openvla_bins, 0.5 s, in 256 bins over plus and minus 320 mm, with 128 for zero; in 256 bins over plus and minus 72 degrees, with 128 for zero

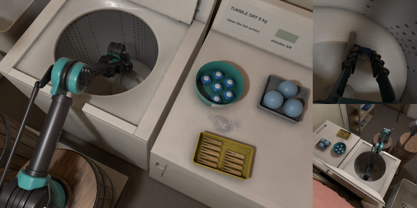R -176 -225 1559, 10 19 98, 99 0 -10, 30. Camera 1410, 3 -37 -93

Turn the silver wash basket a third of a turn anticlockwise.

103 125 128 136 106 80 64
